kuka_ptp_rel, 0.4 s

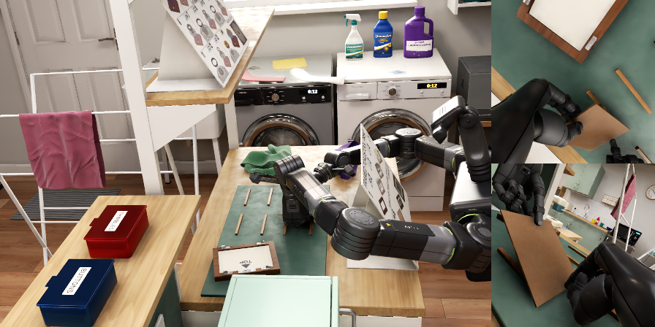R joints 101 38 -84 92 98 -23 2, 636 2 24, 16 57 -81, 60 59 53, 0, tips 22 44 81, 17 47 124, 6 43 75, -10 40 66, -23 39 60. L joints 130 37 -100 81 -62 85 -33, 602 125 79, 17 -78 -60, 16 -58 80, 0, tips 15 -39 124, 24 -52 125, 6 -52 125, -9 -40 59, -21 -40 53. Torso joints 117. Base. Camera 52 1511 975, 41 -81 -43, -91 -41 -9

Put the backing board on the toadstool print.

R: PTP_REL {A1 1.49, A2 3.07, A3 4.74, A4 -2.59, A5 9.59, A6 -6.67, A7 -8.99}
L: PTP_REL {A1 7.26, A2 -0.07, A3 -3.10, A4 -0.33, A5 1.99, A6 0.38, A7 14.26}
L: SET_ring({ring_x -0.7, ring_y -1.8, ring_z -2.2})
L: SET_little({little_x -0.6, little_y -1.7, little_z -2.4})
SET_torso({t1 -1.8})
